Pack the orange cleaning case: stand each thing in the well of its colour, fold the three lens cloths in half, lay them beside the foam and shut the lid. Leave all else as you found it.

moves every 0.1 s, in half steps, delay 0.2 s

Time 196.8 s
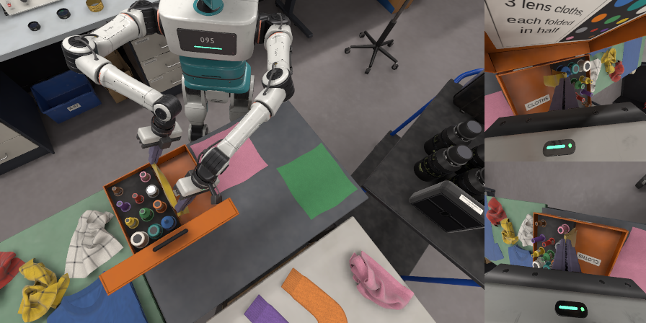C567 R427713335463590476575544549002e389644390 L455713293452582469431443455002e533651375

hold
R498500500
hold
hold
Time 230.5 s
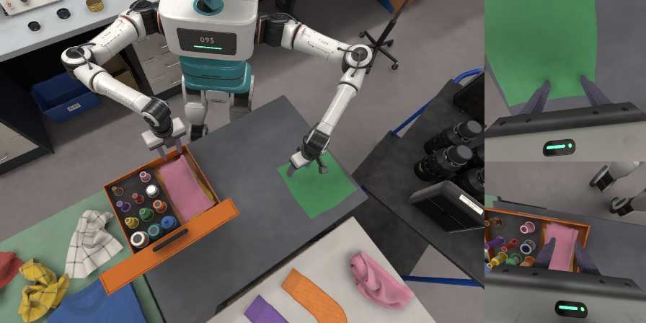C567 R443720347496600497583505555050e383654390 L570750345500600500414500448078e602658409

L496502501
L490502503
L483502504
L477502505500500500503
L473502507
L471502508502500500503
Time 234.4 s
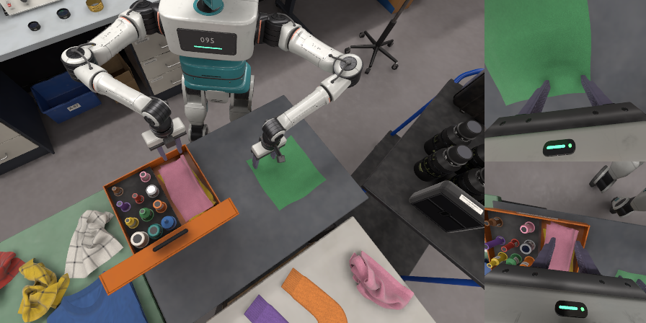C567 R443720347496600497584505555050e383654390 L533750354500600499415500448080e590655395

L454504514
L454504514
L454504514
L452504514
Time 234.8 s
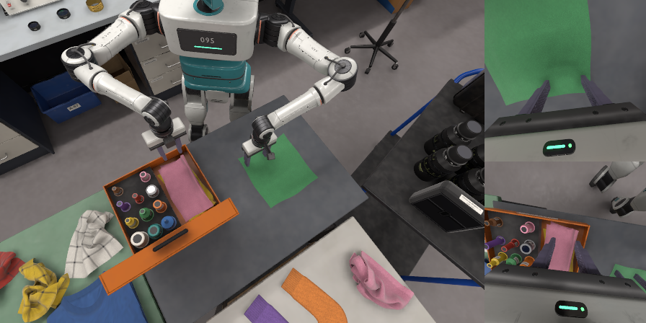C567 R443720347496600497584505555050e383654390 L524750357500600499415500448080e585655391

L452504514
L454504514
L454504514e466496479
L452504516e462494479
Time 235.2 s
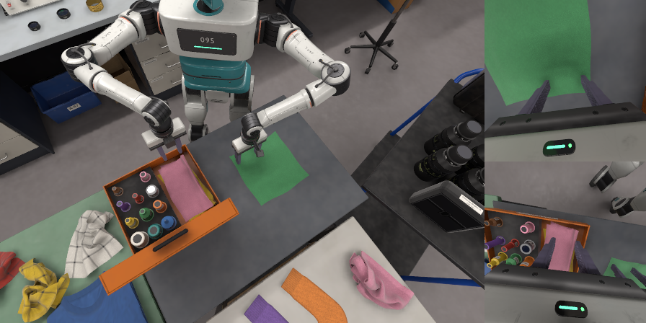C567 R443720347496600497584505555050e383654390 L514750359501600499415500448080e579655387

L452504514
L452504514
L452504514
L452504514
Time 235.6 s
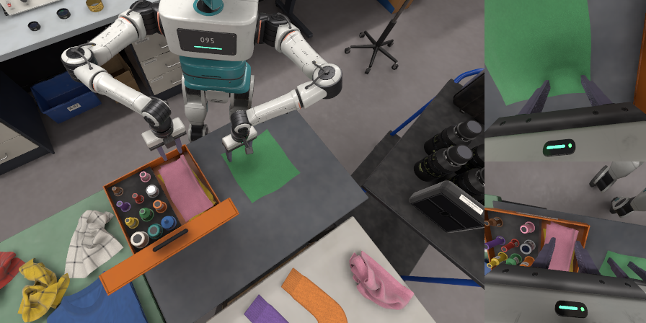C567 R443720347496600497584505555050e383654390 L505750361501600499415500448080e572654383

L454504514
L454504514
L456504514
L460504513
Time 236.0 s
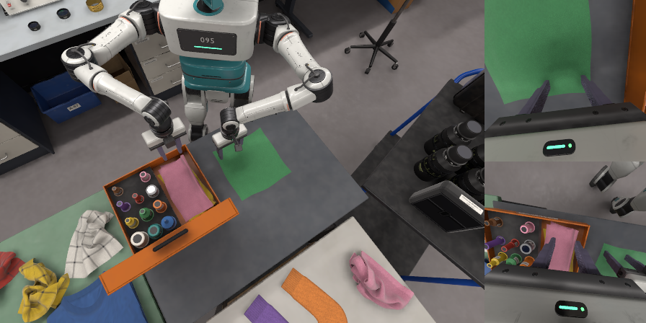C567 R443720347495600497584505555050e383654390 L495750364501600499415500448080e562654378

L462504511
L466504510
L473504509
L477504509
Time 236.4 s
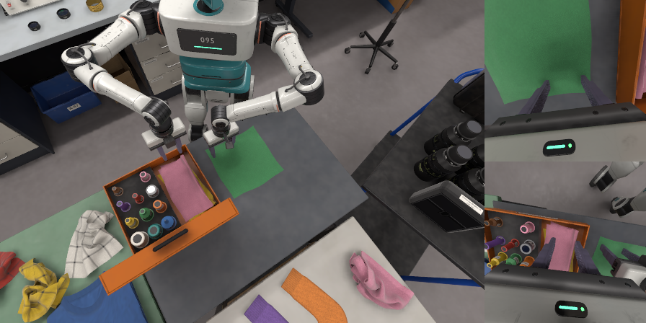C567 R443720347495600497584505555050e383654390 L488750366501600499415500448080e557655377

L481504508
L487504504
L494504503
hold
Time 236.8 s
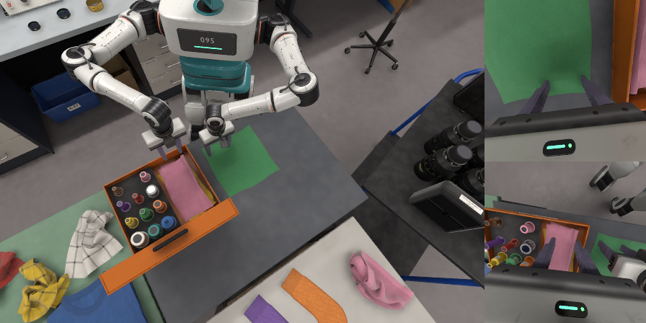C567 R443720347496600497584505555050e383654390 L484750367501600499415500448080e553655376

hold
L496496501
L498488502
L500478500
L504472497500500500497e507478505
L511474489
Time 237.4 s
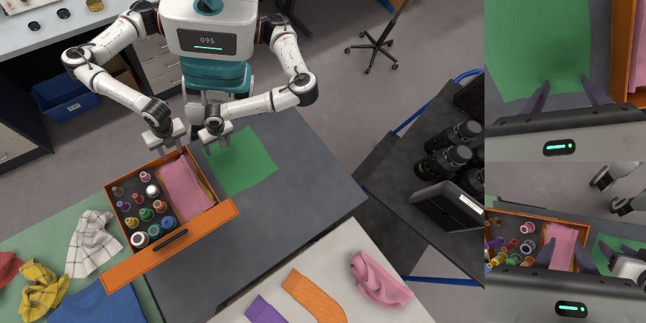C567 R443720347496600497584505555050e383654390 L483749367500600500414500448080e553655376

L520478482500500500492
R509502505 L530482474
R519504513 L536488468500500500487
R526506516500502500500 L541492465
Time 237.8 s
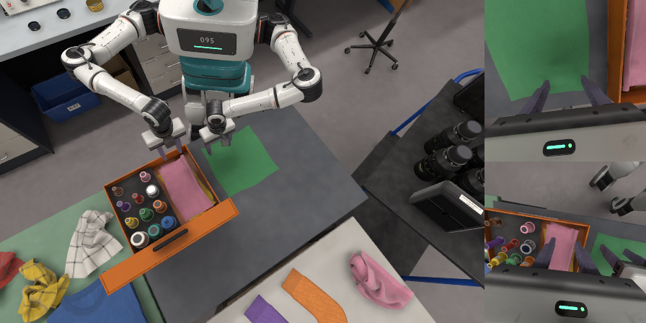C567 R443720347496600497584505555050e383654390 L486743365500600500414500448080e556651377

R530506518 L545492462500500500495
R537508523 L550492456
R543508526500500498500 L552492454500500500495
R551510529 L553496452
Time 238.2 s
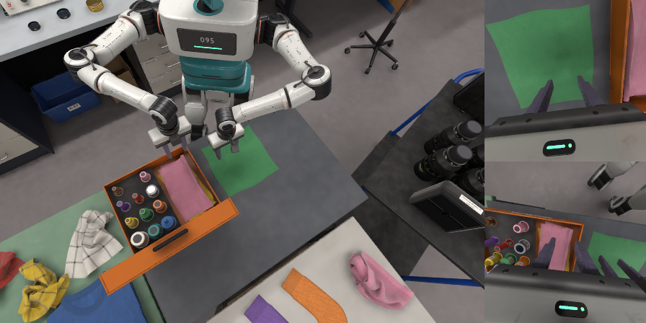C567 R448721350496600497584505554050e385654389 L495741357500600500414500448062e563651379

R556512534502502498500 L553498452500500498497
R562516536502502498500 L551502452
R566518537 L548506454
R571524540503502496500 L544506459
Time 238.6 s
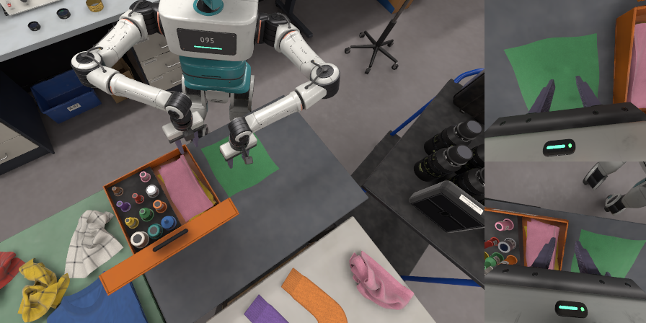C567 R459724356496600498584504553050e392655386 L506740347500600500414500448054e570652382

R575530542 L539506463498500500496e509500505
R573530540 L533512466
R572530538501500496500 L528518471
R564530535501502496500 L520526482
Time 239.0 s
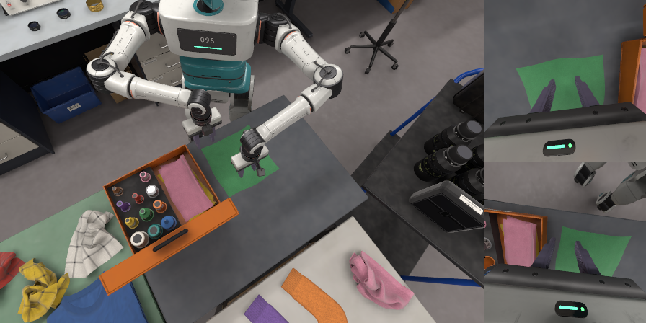C567 R474729365498600499585502552050e403658383 L516741338500600500414500448050e573654383

R556532532 L511528489500500500500
R545536526502500498500 L505526495
R534542521 L500522498
R523544513 L500518500
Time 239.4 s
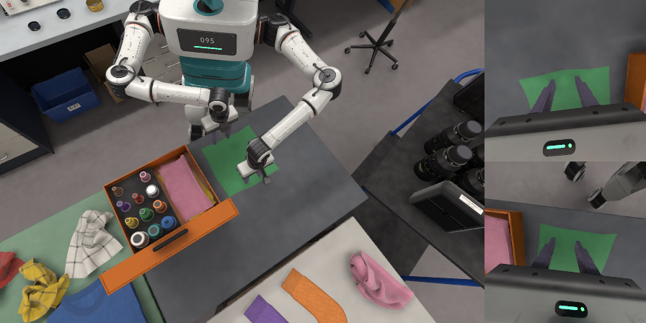C567 R490737373499600500586501552050e417663381 L521747333500600500414500448050e573658382

R513542508 L500514500
R507536505
R502530502
R502522498
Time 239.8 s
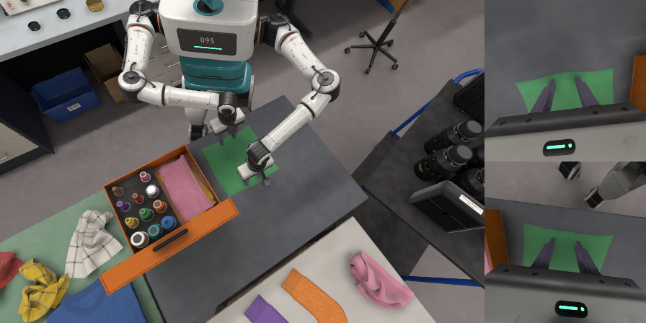C567 R494746376500600500586500552050e420668381 L521750333500600500414500448050e572659382

R500518500
hold
hold
R498506500500500500494 L498504500500500500493
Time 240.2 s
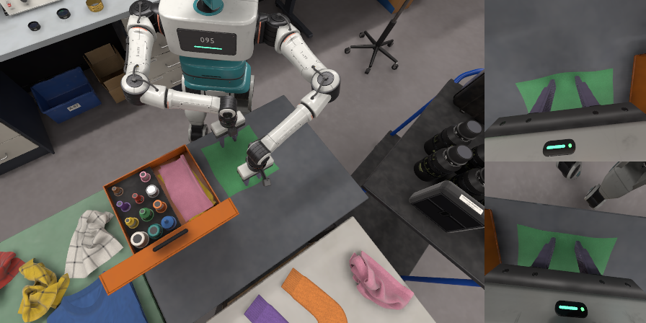C567 R495750376500600500586500552050e421670381 L521750333500600500414500448050e572659382

hold
hold
L500504500502500500504
R500504500500500500496 L500504500502500500497
hold
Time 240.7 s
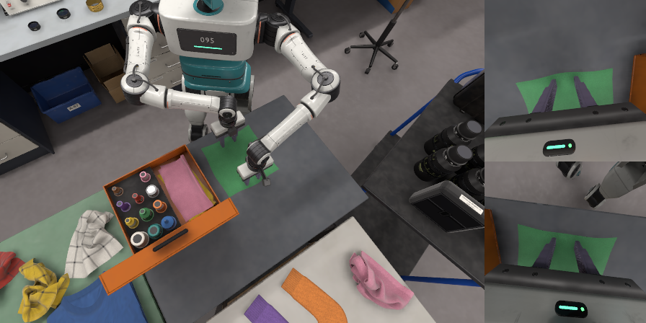C567 R495750376500600500586500552045e421670381 L521750333500600500414500448044e572659382

hold
hold
hold
hold
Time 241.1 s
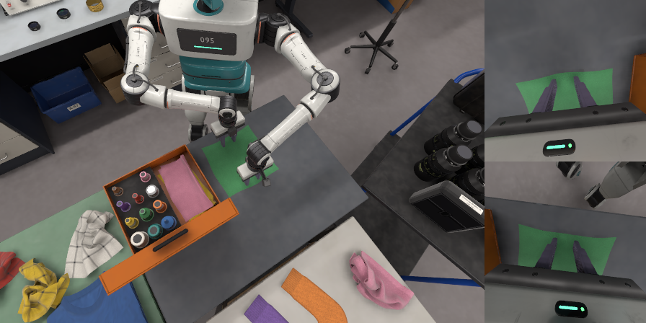C567 R495750376500600500586500552042e421670381 L521750333500600500414500449044e572659382

R500506500500500500495 L502504502500500500494
hold
R500504500500500500494
hold
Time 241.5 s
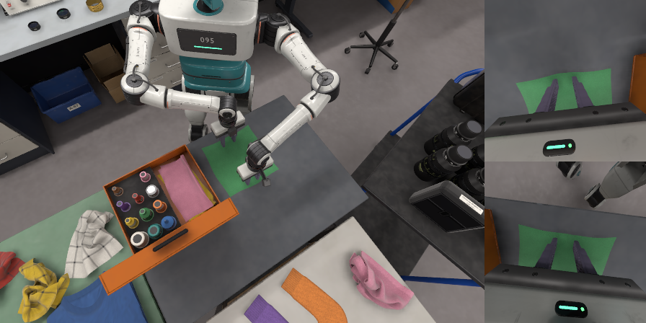C567 R495750376500600500586500552042e421670381 L521750333500600499414500449036e572659382

hold
hold
R498506500500500500497 L500504500502500500497
R498506500500500500497
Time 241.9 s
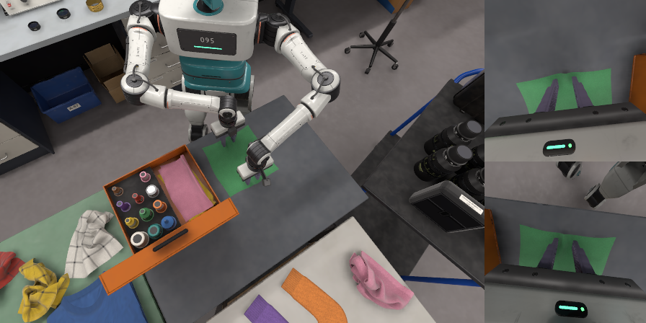C567 R495750376500600500586500552036e421670381 L521750333500600499414500449036e572659382

hold
hold
hold
hold
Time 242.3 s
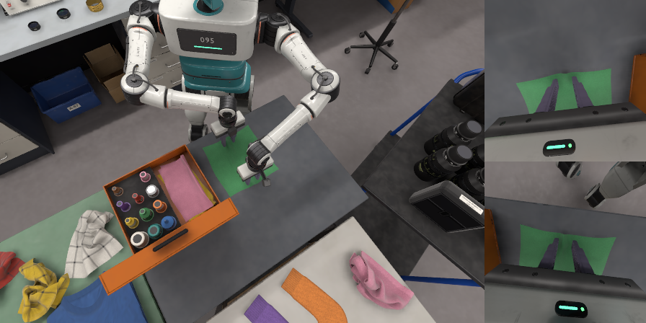C567 R495750376500600500586500552034e420670381 L521750333500600500414500449034e572659382

R498506500500500500493 L500504502500500500495
hold
hold
R500506500500500500497 L500504500500500500496
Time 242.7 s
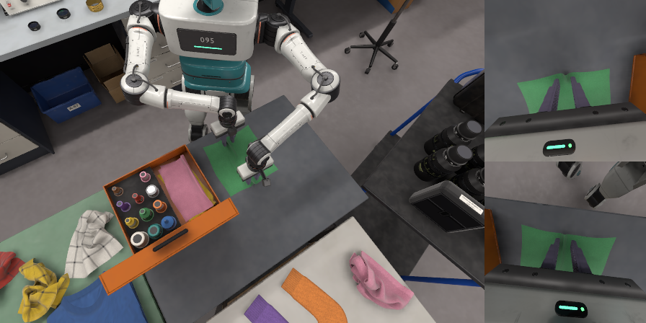C567 R494750376500600500586500552028e420670381 L521750333500600500414500449029e572659382

hold
hold
R500506500500500500494 L500504500502500500495
hold
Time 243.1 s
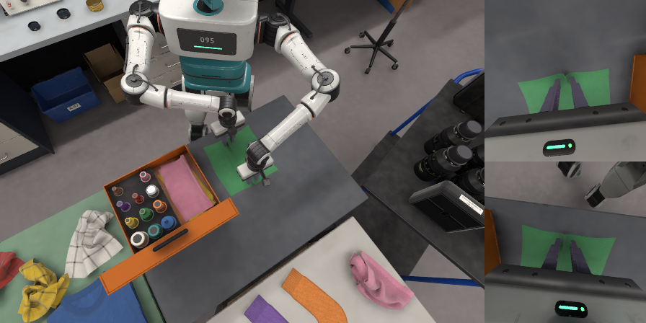C567 R495750376500600500586500552026e420670381 L520750333500600499414500449025e572659382

hold
hold
R498506500500500500496 L502504502500500500496
hold
hold
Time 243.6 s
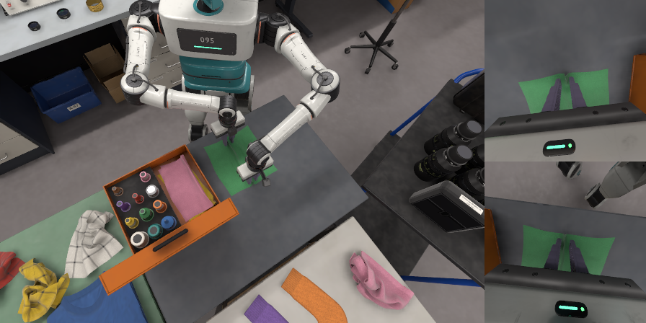C567 R495750376500600500586500552021e421670381 L520750333500600500414500449021e572659382

hold
R500506500502500502494 L502504500502500500495
hold
R500504500500500500500
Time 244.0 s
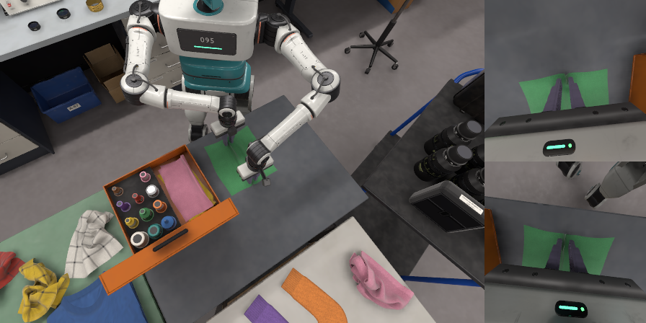C567 R495750376500600500586500552013e420670381 L520750333500600500414500449013e572659382

hold
R498506500500500500496 L502504500500498500496
hold
hold
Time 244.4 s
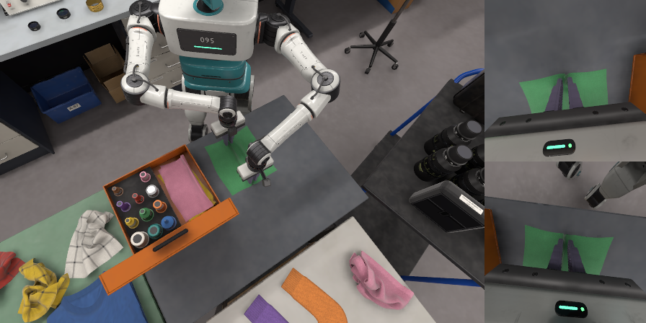C567 R494750376500600500586500552008e421670381 L520750333500600500414500448009e572659382

hold
L502504500500500498495
hold
hold
hold
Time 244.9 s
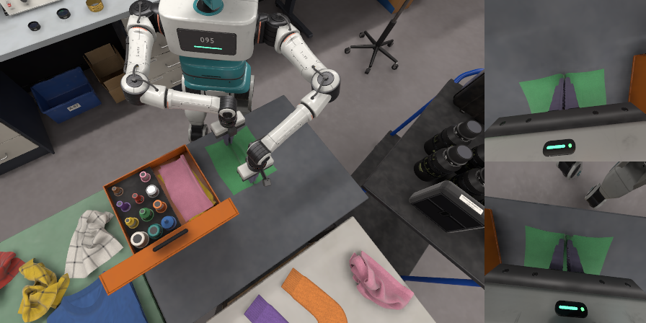C567 R495750376500600500586500552008e421670381 L520750333500600500415500448002e572659382

hold
L502504500500500500490
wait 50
R500500500 L502500500
R500496500 L502496500
R500492502500500500495 L500490500
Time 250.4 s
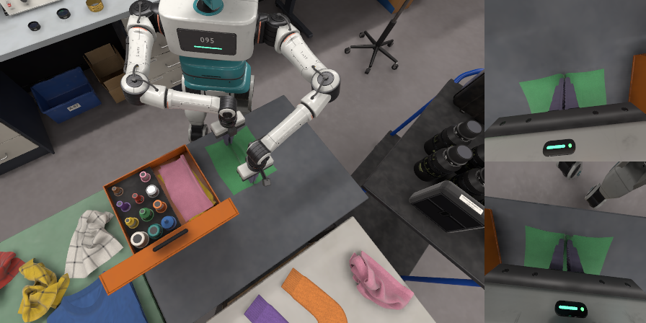C567 R494750376500600500586500552008e421670381 L520750333500600499414500448002e573659382

R500486502 L500486500
R500484500 L500484500
R500484500 L500484500
R500482500 L500484500
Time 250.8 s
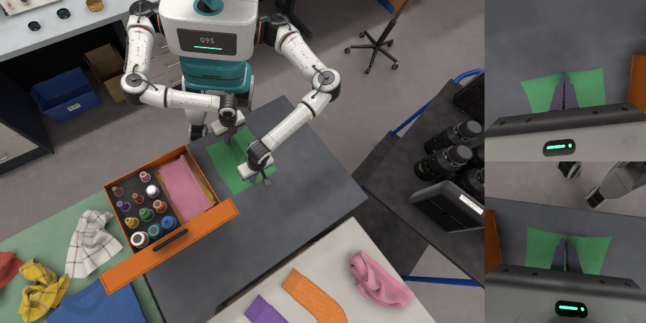C567 R494748376500600500585500552002e421669381 L521748333500600500414500448002e573658382

R500480500 L500482502
R500480498 L500480500
R500482500 L500482500
L500490500
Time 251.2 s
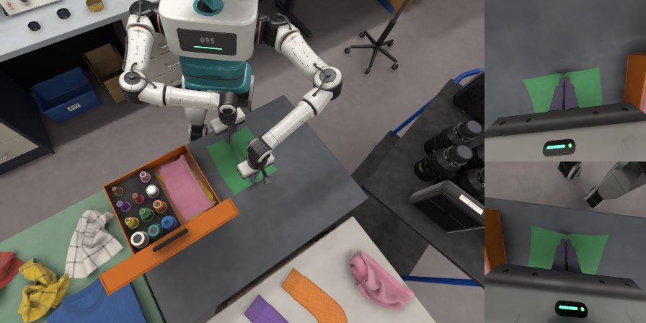C567 R495744376500600500585500552002e420667381 L521744333500600500414500448002e573656383

R500498500 L500496500
hold
hold
hold
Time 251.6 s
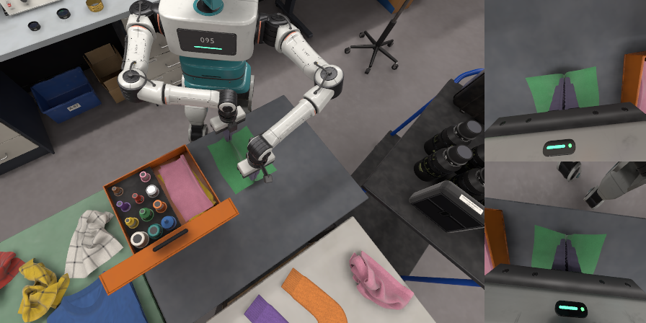C567 R494742376500600500586500552002e420665381 L521742333500600500414500448002e574655383

R500492500 L500492500
R500482500 L500484500
R500474500 L500476500
R500472500 L500472500
R498470500 L500468500
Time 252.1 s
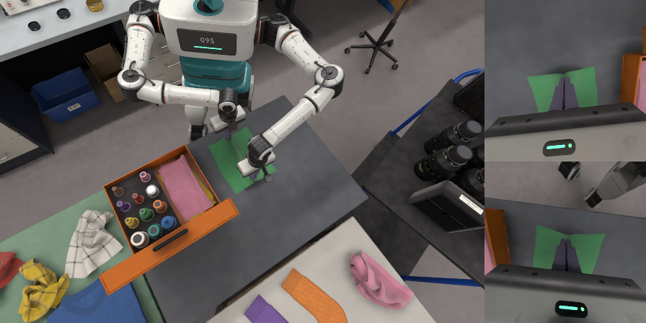C567 R495740376500600500586500552002e420664381 L521740333500600500414500448002e574655383

R500466500 L500466500
R500462500 L500462500
R500460500 L500458500e497476504
R500456500 L500456500
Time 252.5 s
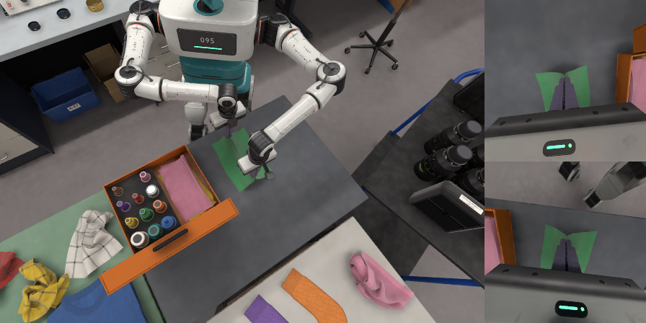C567 R494732376500600500586500552002e420660381 L521732333500600500414500448002e574651384

R498456500 L496456497
R496454497 L494456499
R492456497500500502500 L494456497500500502500
R490456497 L492456497
